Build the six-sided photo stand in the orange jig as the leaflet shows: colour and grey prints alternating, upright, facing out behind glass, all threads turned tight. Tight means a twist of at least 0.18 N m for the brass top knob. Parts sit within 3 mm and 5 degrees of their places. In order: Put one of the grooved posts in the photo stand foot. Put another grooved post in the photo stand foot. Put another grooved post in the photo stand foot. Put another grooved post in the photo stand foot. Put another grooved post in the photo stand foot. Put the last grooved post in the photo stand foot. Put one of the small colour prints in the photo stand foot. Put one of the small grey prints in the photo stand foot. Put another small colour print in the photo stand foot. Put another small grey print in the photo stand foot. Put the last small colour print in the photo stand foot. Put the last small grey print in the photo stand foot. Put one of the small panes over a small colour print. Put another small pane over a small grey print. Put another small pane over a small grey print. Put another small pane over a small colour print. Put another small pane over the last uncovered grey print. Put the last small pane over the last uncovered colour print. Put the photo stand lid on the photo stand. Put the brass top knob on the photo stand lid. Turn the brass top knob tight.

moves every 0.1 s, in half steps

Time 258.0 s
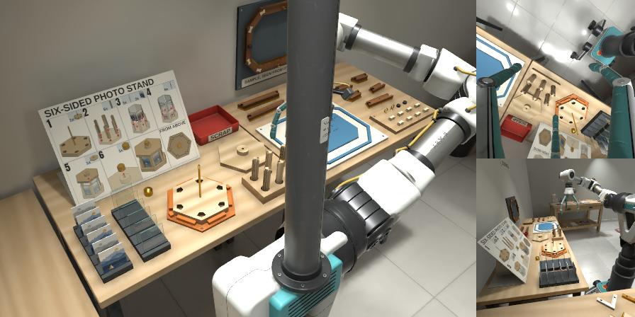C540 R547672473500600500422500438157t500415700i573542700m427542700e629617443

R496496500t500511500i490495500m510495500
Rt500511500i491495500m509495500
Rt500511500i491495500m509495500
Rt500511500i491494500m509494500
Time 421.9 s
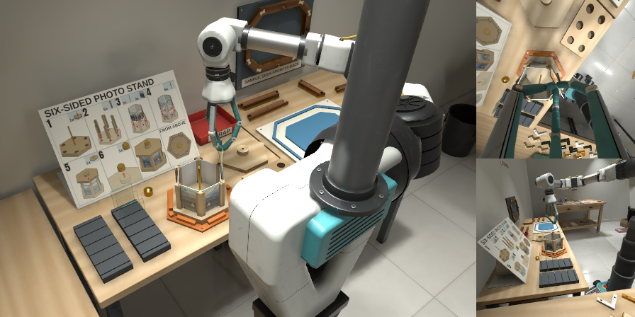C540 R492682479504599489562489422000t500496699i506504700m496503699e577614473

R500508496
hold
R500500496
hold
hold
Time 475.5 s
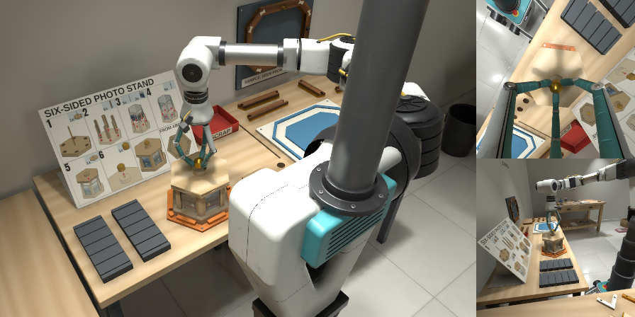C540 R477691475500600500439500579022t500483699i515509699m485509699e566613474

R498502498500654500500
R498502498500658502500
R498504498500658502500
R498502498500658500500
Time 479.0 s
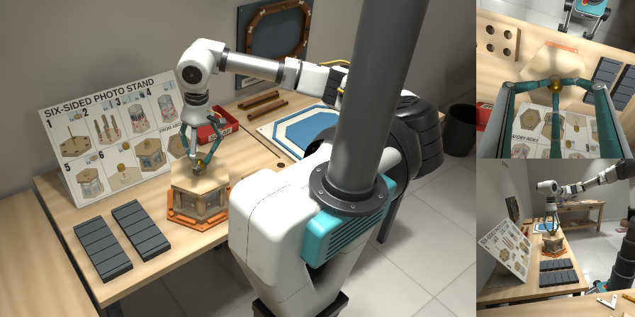C540 R477693475500600500410500456027t500481699i517510699m482510699e566629470

R500498498500348500500t500498500m499501500
R500498496500342500500i501500500
R500498496500338500500t500499500i501501500
R500498496502338500500t500499500m499500500
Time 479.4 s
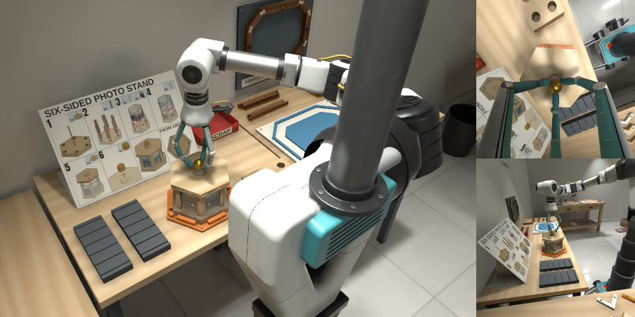C540 R477693475500600500474500403030t500479699i519511699m482511699e566626471

R500498496502338500500t500498500i501501500
R500496498500338500500
R500498498500338500500
R500498498500338500500
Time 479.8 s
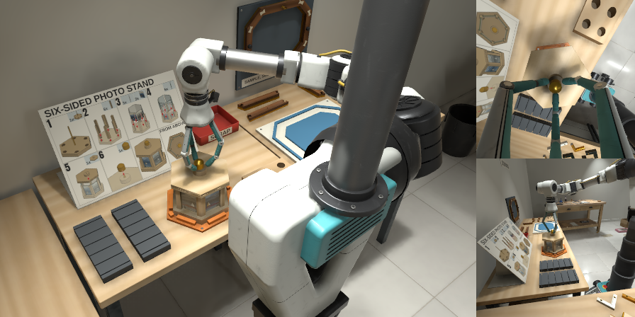C540 R477693475500600500558500419032t500477699i520511699m481511699e566623471

R500498496500338500500
R500496496500338500500
R500498496500338500500
R498496498500338500500
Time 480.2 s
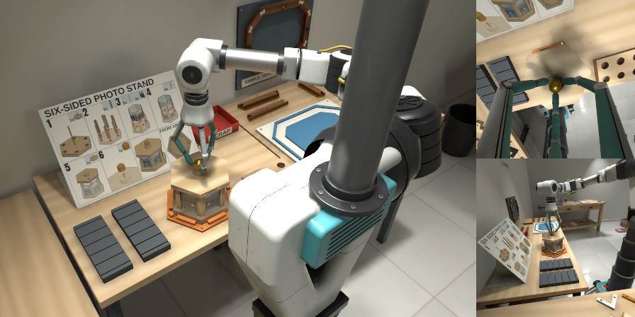C540 R477693475500600500598500482032t500477699i520511699m481511699e566620472

R500498496500338500500
R500498496500338500500
R500498498500338500500
R500498498500338500500
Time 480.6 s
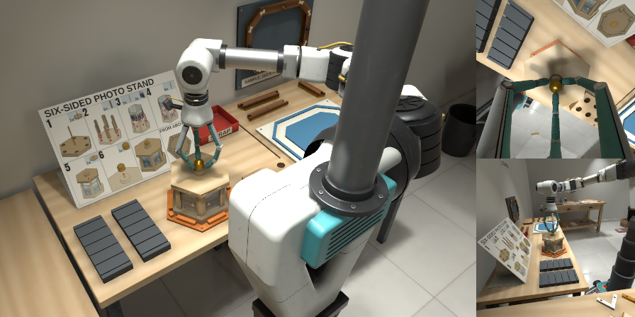C540 R477693475500600500569500573032t500477699i520511699m481511699e566618473

R500496498500338500500
R500496496500338500500
R500496496500338500500
R500498496500338500500
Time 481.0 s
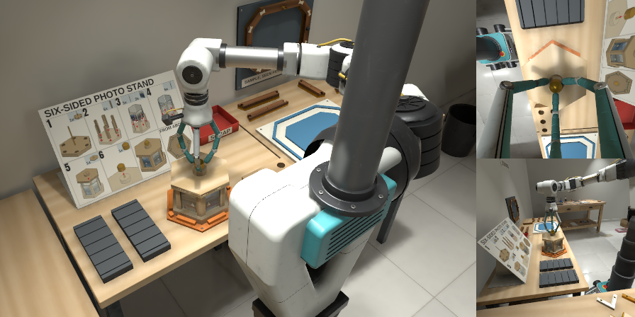C540 R477693475500600500488500599032t500477699i520511699m481511699e566616473

R500498498500338500500t500502500i498499500m501499500
R500498498500338500500t500504500i496498500m503498500e502480504
R500496498500346500500
R500498496500388500500t500504500i496498500m503498500
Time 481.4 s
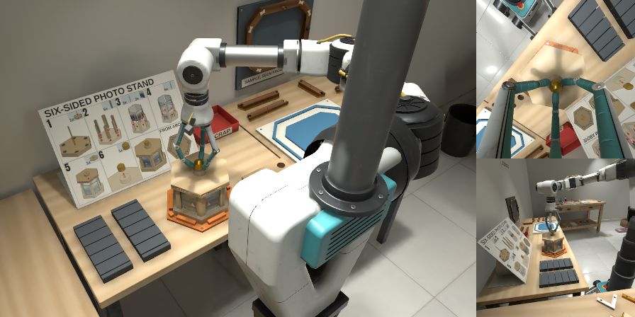C540 R477693475500600500417500556026t500481699i517510700m483509699e566614474

R500498496500434500500t500504501i501500500m503498501
Rt500499500i499498500m501501500
Rt500504498i493494497m508497497
Rt500509496i485491495m514494495
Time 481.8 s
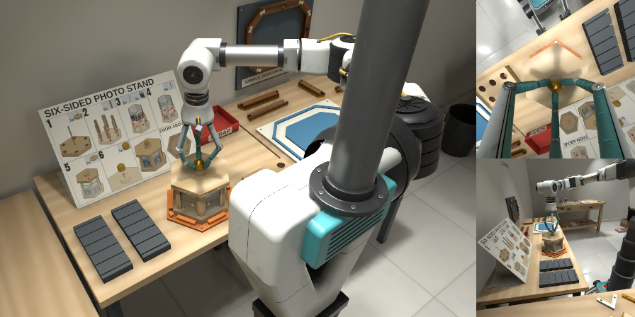C540 R477693475500600500408500539024t500482699i516510699m484508699e566613474

Rt500507498i490494497m509496497
Rt500507498i489493496m511495497
Rt500508498i488493496m512495496
R500496498500528500500
R500496498500574500500i487492496m513494496
R500496498500618500500i487492495
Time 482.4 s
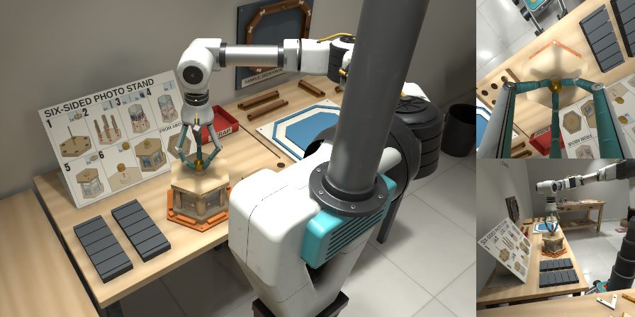C540 R477693475500600500413500550023t500483699i516509699m485509699e566613474

R500496498500646500500t500509498i486493495
R500496496500656500500t500509497i484494494m511492495
R500498496500662500500
R500498496500662500500i483494494m512491495
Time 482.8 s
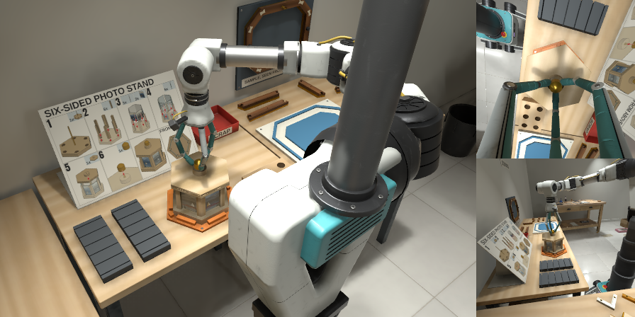C540 R477693475500600500476500597023t500482699i516509699m485509699e566615473

R500496498500662500500t500510497
R500496498500662500500
R500496498500662500500i483493494m513491495
R500496498500664500500t500511497m514491495
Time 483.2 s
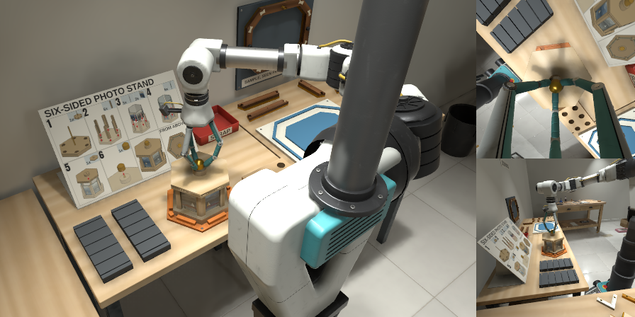C540 R477693475500600500560500580023t500482699i515509699m485508699e566617473

R500496496500664500500
R500496496500664498500i483493494m515491494
R500496496500662498500t500512496
R500496496500662498500
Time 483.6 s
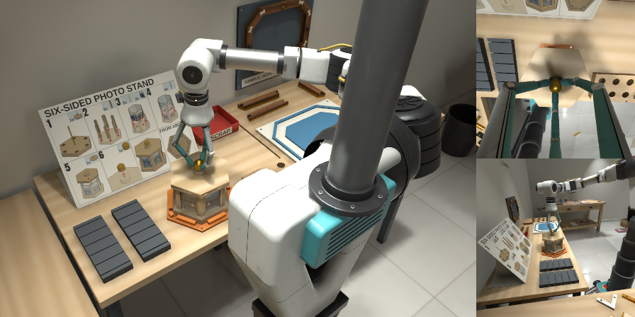C540 R477693475500600500600500504023t500482699i515509699m484508699e566620472

R500496496502662500500
R500496496502662500500
R500496496502662500500
R500496496500662500500
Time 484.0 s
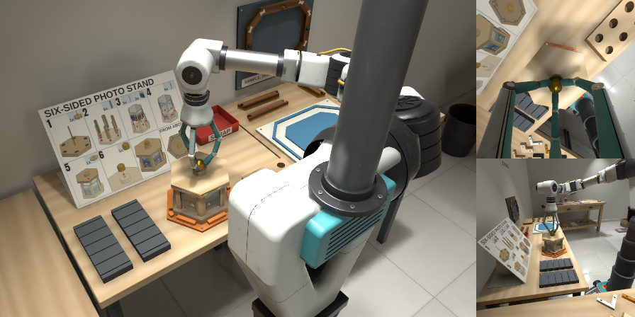C540 R477693475500600500567500426022t500483698i515509699m484508699e566622472

R500496496500664500500
R500496496500664500500
R500496496500662500500e502512496
R500496496500662500500
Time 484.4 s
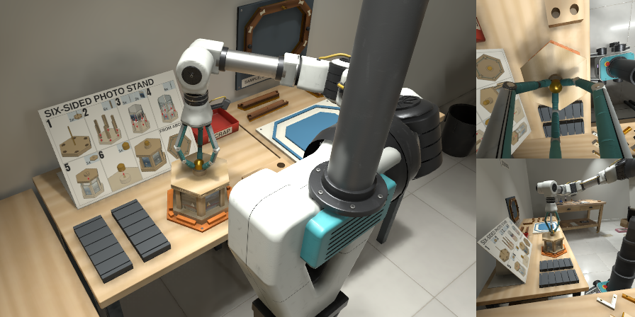C540 R477693475500600500496500400022t500483698i515509699m484508699e566625471

R500496496500662500500
R500496496500662500500
R500496496500660500500
R500496496500634500500
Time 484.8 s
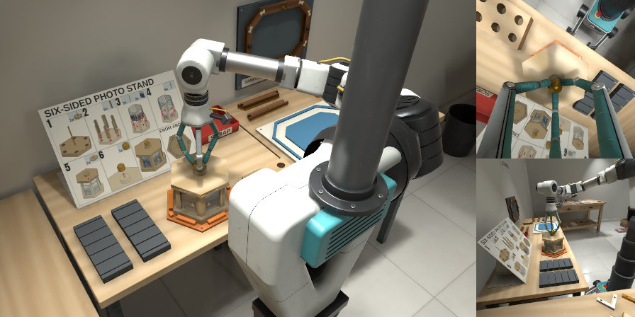C540 R477693475500600500414500448022t500483698i515509699m484508699e566628470

R500494496500586500500
Rt500506498i491496497m508495497
R500496498t500499500i500499500m501500500
R500496498502478500500i501500500m499500500
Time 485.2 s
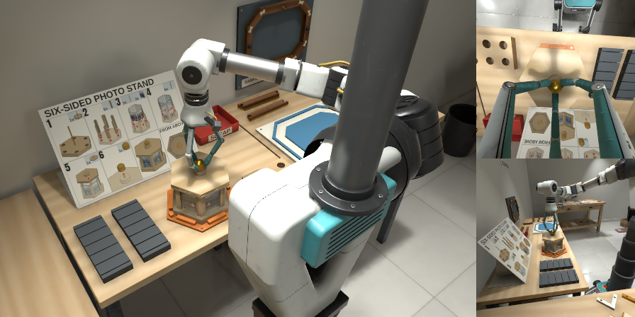C540 R477693475500600500401500483024t500482698i516509699m484509699e566629469

R500496498502430500500t500499500i501501500m499501500
R500498498500384500500t500498500i501501500m499501500
R500498498500354500500
R500500496500344500500
